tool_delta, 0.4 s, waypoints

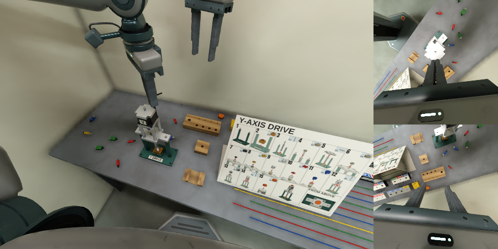R 56 210 490, -1 100 -1, -73 0 69, 60. L -108 296 343, 0 100 0, -54 0 84, 3. Base. Head 9 50. Camera 1397, 0 77 64, 100 0 0

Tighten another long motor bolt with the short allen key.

R500500500 L499502500500500617497 B500500500 E500499
